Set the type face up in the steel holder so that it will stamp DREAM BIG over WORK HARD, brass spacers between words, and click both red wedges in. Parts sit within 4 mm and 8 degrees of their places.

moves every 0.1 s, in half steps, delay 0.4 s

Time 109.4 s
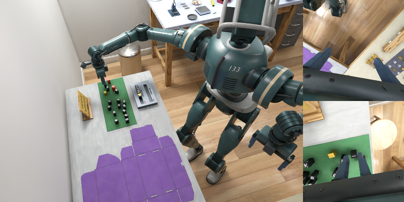C550 R416746492501600499469501595023e478689534 L596701344500600499566499425110e670652355

R500532500
R500530500
R500518500
R499506502
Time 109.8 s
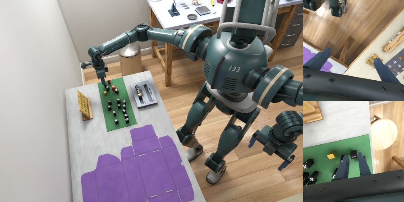C550 R416748492501600499469501595023e478689534 L596701344500600499566499425110e670652355

hold
R500500500
R500500500499502502486
hold
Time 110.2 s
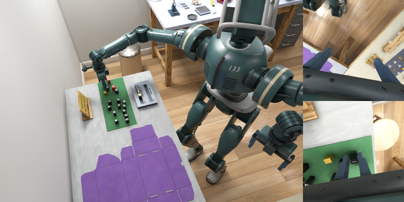C550 R416753492501600499469501595023e478691534 L596701344500600499566499425110e670652355

R500500500500500500500
hold
hold
hold
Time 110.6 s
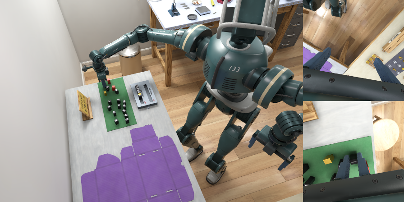C550 R416753492500600499470501595018e479691534 L596701344500600499566499425110e670652355

R500484500
R500468500
R500454500
R503448499
R512458493500490500500
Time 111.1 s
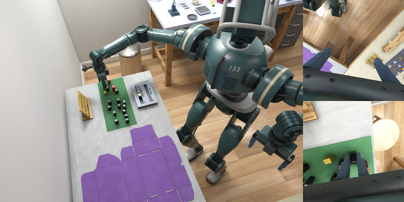C550 R416753492500600499469501595017e479691534 L596701344500600499566499425110e670652355

R528476485500478500500
R549488473500462500500
R572496462501446498500
R590500453501432498500
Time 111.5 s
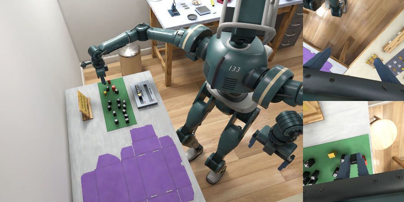C550 R416744492500600499469501595017e479689535 L596701344500600499566499425110e670652355

R603502446500422500500
R607502441500418500500
R607500441501418498500
R610500440501416498500
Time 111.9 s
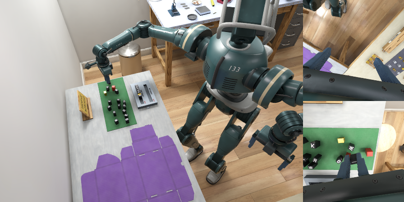C550 R426741487500600499444501583017e481686539 L596701344500600499566499425110e670652355

R606500443499418497500e491506487
R592500449499428497500e486504482
R578500456500440500500
R553506468500458500500
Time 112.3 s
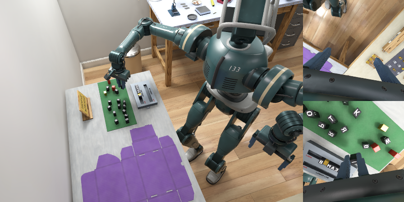C550 R449741475500600500407500536017e483685542 L596701344500600499566499425110e670652355

R531514482501474498500
R514530494
R505542498498498499500
R500530500
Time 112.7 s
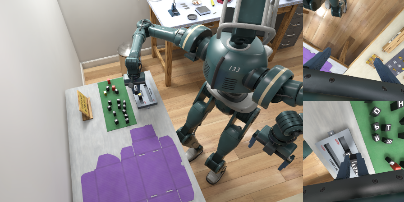C550 R470741464500600500401500483017e481687538 L596701344500600499566499425110e670652355

hold
hold
hold
R498500499
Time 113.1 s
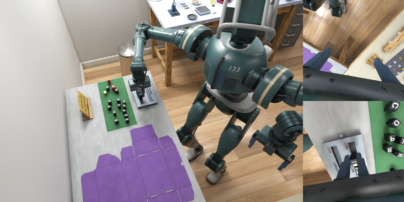C550 R474747461501600500404501471017e480689537 L596701344500600499566499425110e670652355

R498502499
R499506502
R499510502
R499510502
R499510502
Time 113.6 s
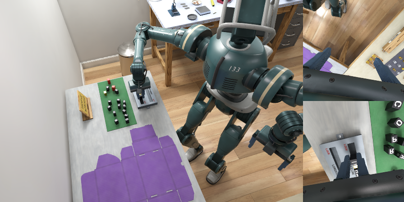C550 R474748461501600499404500471017e480689537 L596701344500600499566499425110e670652355

R499510502
R499510502
R499510502
hold
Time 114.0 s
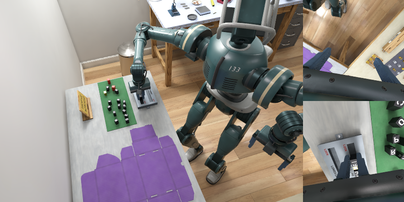C550 R474750462501600499404501471017e480690537 L596701344500600499566499425110e670652355

R500500500502502501500
hold
R500500500500500500500
hold
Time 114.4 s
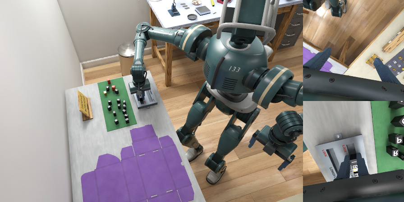C550 R474752462501600499404500471017e480690537 L596701344500600499566499425110e670652355

hold
R500500500500500500510
R500500500500500500505
hold
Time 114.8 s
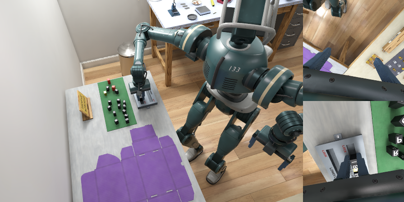C550 R474752462500600500404500472017e480690537 L596701344500600499566499425110e670652355

hold
hold
hold
R500476500
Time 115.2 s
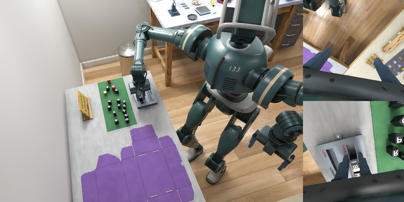C550 R474752462500600500404500472022e480690537 L596701344500600499566499425110e670652355

R497456501500498500500
R486462506500492500500
R471482514500484500500
R446494524500472500500
R423498534500460500500
R402500545502450501500
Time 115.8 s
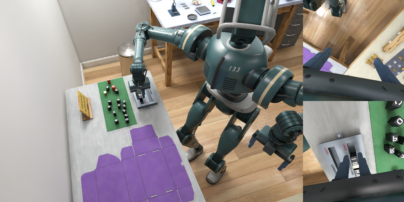C550 R473748462500600499404500471022e480689537 L596701344500600499566499425110e670652355

R392500552502442501500
R398500548500444500500
R414500538500454500500
R443506525500468500500
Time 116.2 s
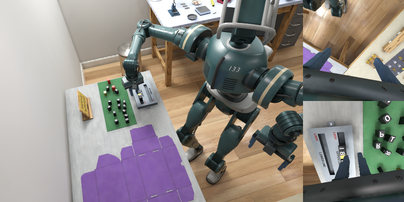C550 R462745467501600499412500453022e482687540 L596701344500600499566499425110e670652355

R466510515501480503500
R485508508501490503500
hold
R500500500
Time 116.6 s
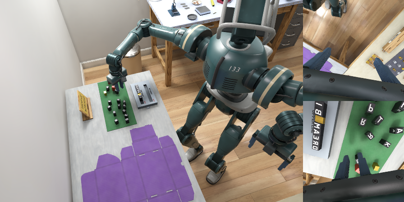C550 R441745477501600499436500423022e482686540 L596700344500600499566499425110e670652355

hold
hold
R501510498
R501522498501502498500
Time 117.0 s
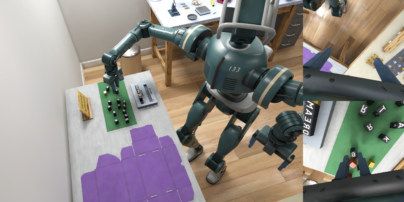C550 R436747479500600500444500417022e481687539 L596701344500600499566499425110e670652355

R500530500
R500530500
R500518500
hold
R500500500
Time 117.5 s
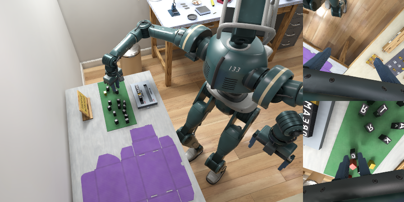C550 R436749479501600500444500417022e481688539 L596701344500600499566499425110e670652355

hold
R500500500500500500487
hold
hold
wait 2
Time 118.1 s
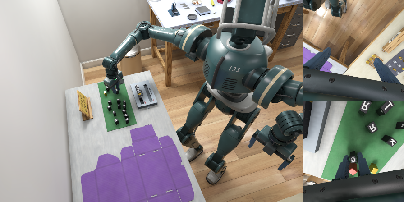C550 R436753479501600500443501418022e481689538 L596701344500600499566499425110e670652355

R500500500500500500495
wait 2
R500494500
R501490498
R505490498
R508494497
R505500498499498502500
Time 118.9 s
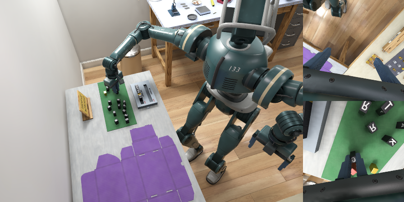C550 R436753479501600500443501418013e481689538 L596701344500600499566499425110e670652355

R504506500
R502510501
R500508500
hold
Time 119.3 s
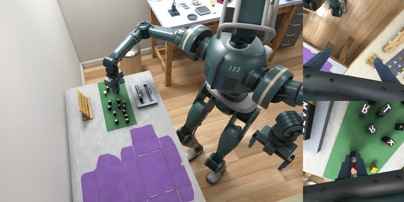C550 R437751478501600500443501418013e481688539 L596701344500600499566499425110e670652355

hold
hold
R500500500500500500510
hold
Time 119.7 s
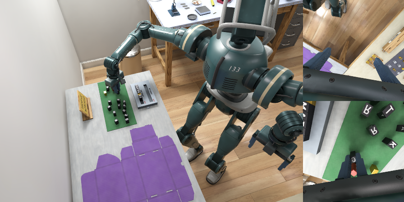C550 R438753478500600500444500417013e481688539 L596701344500600499566499425110e670652355

hold
hold
hold
hold
R500474500
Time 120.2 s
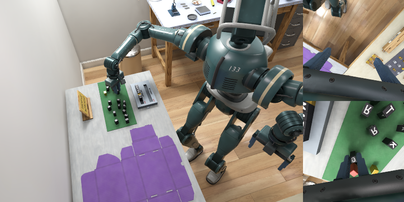C550 R438753478500600500444500417022e481688539 L596701344500600499566499425110e670652355

R500452500500502500500
R500458500500510500500
R502482501501522498500
R500494500500538500500
R500498500500554500500
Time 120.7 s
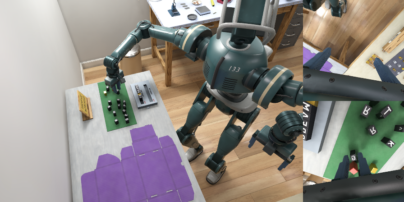C550 R438749478500600500444500417023e481688539 L596701344500600499566499425110e670652355

R501500503500570500500
R501502503500580500500
R501502503500584500500
R504500502500586500500
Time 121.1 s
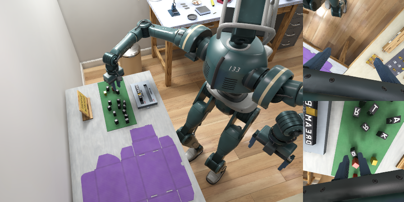C550 R438745478500600500427500431023e482687540 L596701344500600499566499425110e670652355

R504500502500584500500
R502500501500584500500
R500500500499574502500e501492503
R501500503500560500500
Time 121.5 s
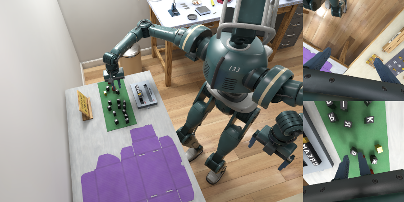C550 R438745479501600500401501485023e482687540 L596701344500600499566499425110e670652355

R501504503500542500500
R500508500500524500500
R500506500500512500500
hold
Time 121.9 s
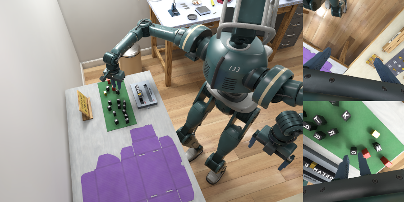C550 R439745479500600500409500542023e482686540 L596700344500600499566499425110e670652355

hold
hold
R500512500500498500500
R500524500500496500500
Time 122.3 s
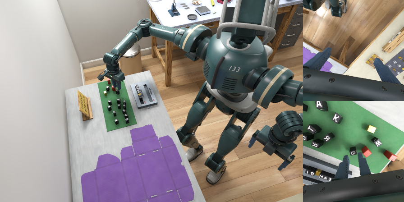C550 R439747479501600500418501557023e482686541 L596701344500600499566499425110e670652355

R500530500
R498530499
R500520500
hold
hold
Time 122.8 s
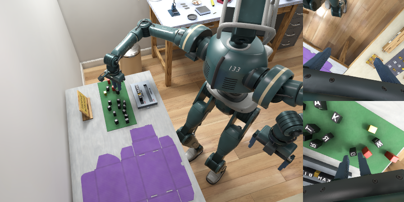C550 R439749479501600500417501556023e482687540 L596701344500600499566499425110e670652355

hold
R500498500500500500486
hold
R500500500
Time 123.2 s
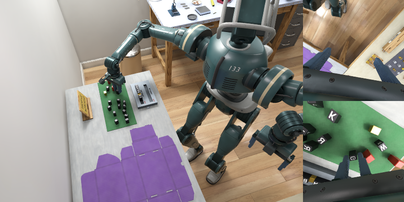C550 R439753479501600500417501555023e482688540 L596701344500600499566499425110e670652355

hold
hold
hold
R500486500
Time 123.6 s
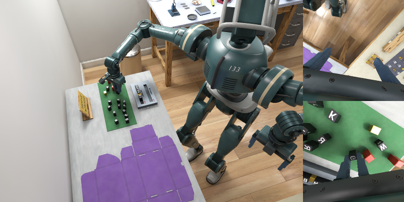C550 R439753480501600500417501555017e482688540 L596701344500600499566499425110e670652355

R500470500
R500454500
R501448498
R504456496500510500500
R512474493500522500500
R521490488500540500500
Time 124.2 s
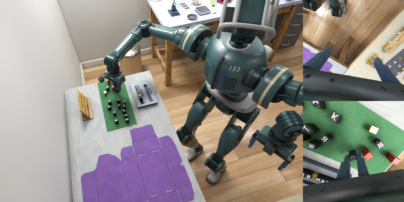C550 R439749480501600500417501555017e482687540 L596701344500600499566499425110e670652355

R531496482500556500500
R541500476500570500500
R545500473500580500500
R547500472498586499500
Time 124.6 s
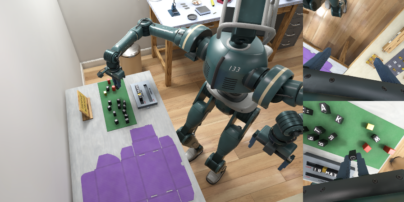C550 R440741478500600500424501565017e482685541 L596701344500600499566499425110e670652355

R548500470498588499500
R548500470501588498500
R548500470501588498500
R548500470500588500500
